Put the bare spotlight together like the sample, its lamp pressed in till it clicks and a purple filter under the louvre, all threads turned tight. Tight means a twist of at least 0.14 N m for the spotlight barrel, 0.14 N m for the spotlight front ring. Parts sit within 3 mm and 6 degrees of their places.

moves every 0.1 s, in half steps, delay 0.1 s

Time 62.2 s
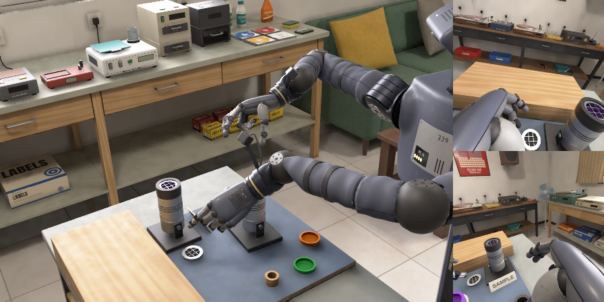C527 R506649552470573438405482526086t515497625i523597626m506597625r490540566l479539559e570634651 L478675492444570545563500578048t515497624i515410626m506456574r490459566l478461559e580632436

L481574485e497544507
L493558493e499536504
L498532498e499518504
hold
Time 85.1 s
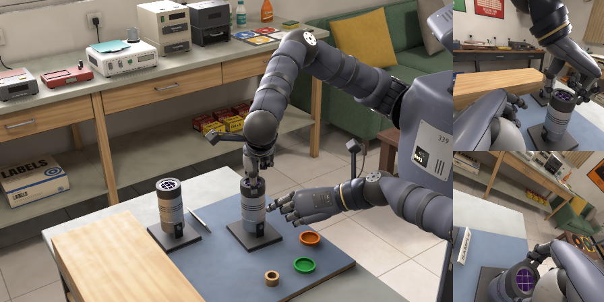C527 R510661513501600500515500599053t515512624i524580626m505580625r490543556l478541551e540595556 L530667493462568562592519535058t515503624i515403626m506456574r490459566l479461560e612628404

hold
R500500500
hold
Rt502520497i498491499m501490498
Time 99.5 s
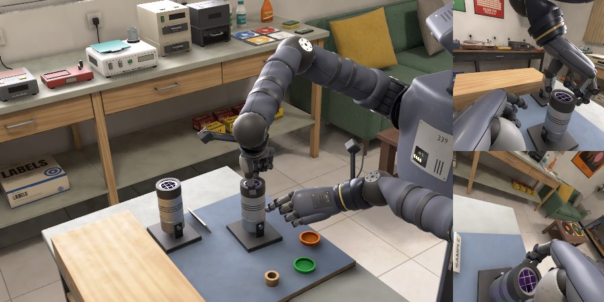C527 R509662513500600501516499599052t508512624i525578625m507581625r490543556l478541551e539597556 L530667493462568562592519535058t515503624i515403626m506456574r490459566l479461560e612628404

R504502499500494498500t499502500i500499500m500499500
R504502499500492498500t498499500i500501500m500501500
R504504499t498498499i500503500m500503500
Rt498498499i500504500m500504500
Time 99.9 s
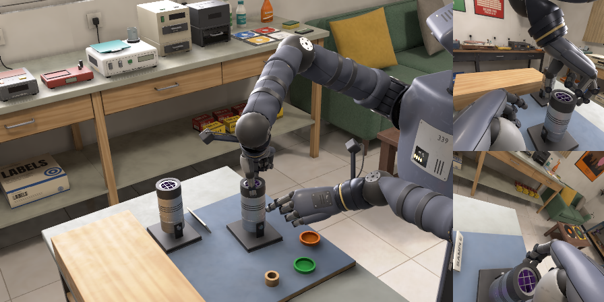C527 R509662513500600501511499599057t508509624i525580626m507582625r490543556l478541551e539596556 L530667493462568562592519535058t515503624i515403626m506456574r490459566l479461560e612628404

Rt500494499i500507500m500507500r500499502l500499501
R500488500500502500500t504488500i499514500m500514500l500499504
R496464501501504504500t506490501i499511500m499511500r500498506l500499503e512482498
R490452502498500511500t506495501m499504500r500499504l501499505e517470505
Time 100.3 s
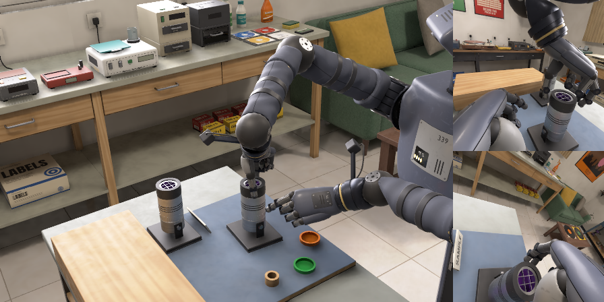C527 R509660513500600501512499599076t509501624i525591626m507593626r490542558l478540553e540595556 L530667493462568562592519535058t515503624i515403626m506456574r490459566l479461560e612628404

R485458505494486521500
R477470508491474530500t502501500i499500500r500500502l500500503
R469480511489470532500t501501500l500500502
R464488512487470531500r500500502
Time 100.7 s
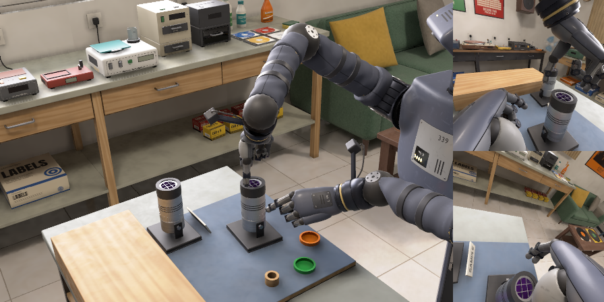C527 R504652514483598494499506600081t514499624i524594626m506594626r490541562l478540557e544587563 L530667493462568562592519535058t515503624i515403626m506456574r490459566l479461560e612628404

R461494511485472531500r500500502l501500501
R459498511483472529500r500500502l501500501
R460500513482470527500r500500502
R460500515482470527500l500499501e492510574
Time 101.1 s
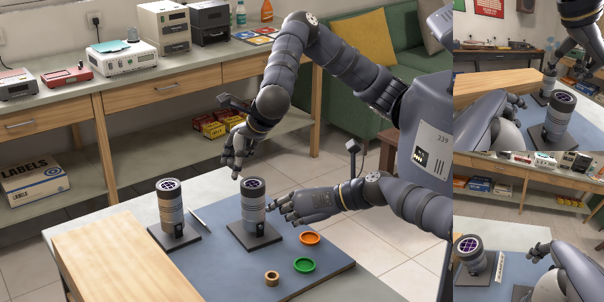C527 R494651516464590476474515596080t514499624i523594626m506594626r490541565l479540559e544585577 L530667493462568562592519535058t515503624i515403626m506456574r490459566l479461560e612628404

R460500515480472526500e480534585
R460500513476472524500e475554592
R458500513476470524500e477564593
R462500513477472520500e484566584
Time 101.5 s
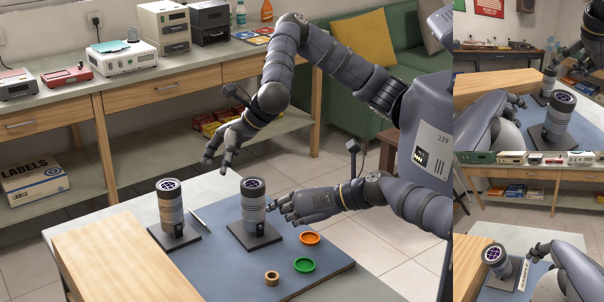C527 R485650518456577453450522584080t514499624i523594626m506594626r490541566l479539560e539595596 L530667493462568562592519535058t515503624i515403626m506456574r490459566l479461560e612628404

R469498509480480516500e491554566
R481498505486486513500
R492498501
hold
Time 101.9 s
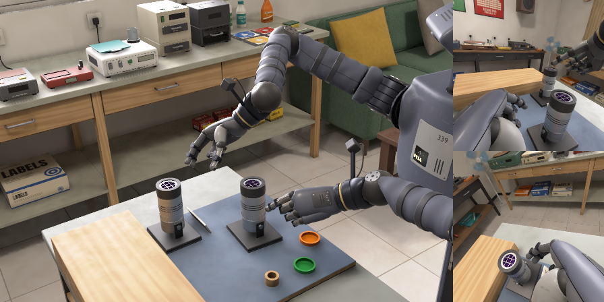C527 R479649519456565438436526572080t514499624i523594626m506594626r490541566l479539560e538603606 L530667493462569562592519535058t515503624i515403626m506456574r490459566l479461560e612628404

hold
hold
hold
hold
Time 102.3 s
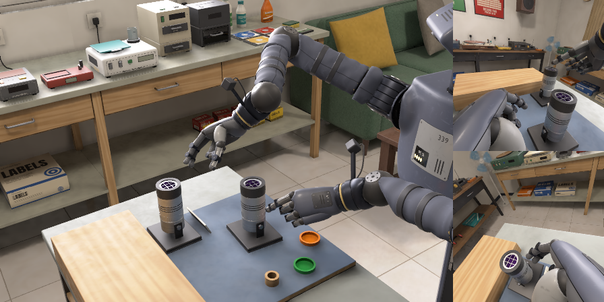C527 R479649519456565438436526572080t514499624i523594626m506594626r490541566l479539560e538603606 L530667493462568562592519535058t515503624i515403626m506456574r490459566l479461560e612628404

hold
hold
hold
hold
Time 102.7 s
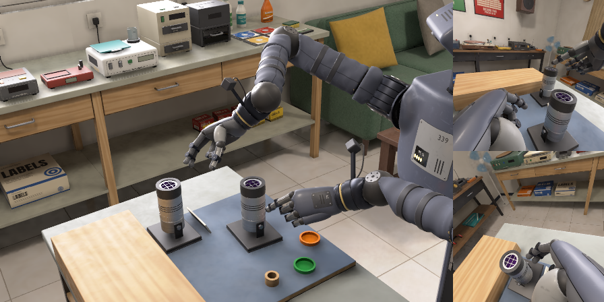C527 R479649519456565438436526573080t514499624i523594626m506594626r490541566l479539560e538603606 L530667493462568562592519535058t515503624i515403626m506456574r490459566l479461560e612628404

hold
hold
hold
hold
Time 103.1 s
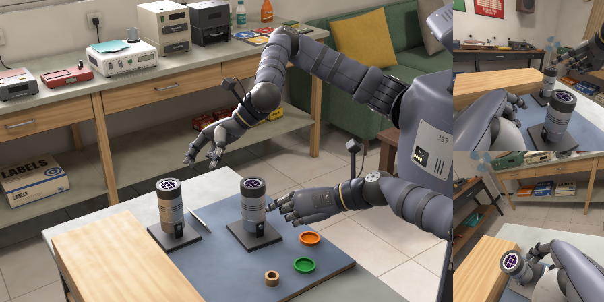C527 R479649519456565438436526573080t514499624i523594626m506594626r490541566l479539560e538603606 L530667493462568562592519535058t515503624i515403626m506456574r490459566l479461560e612628404

done
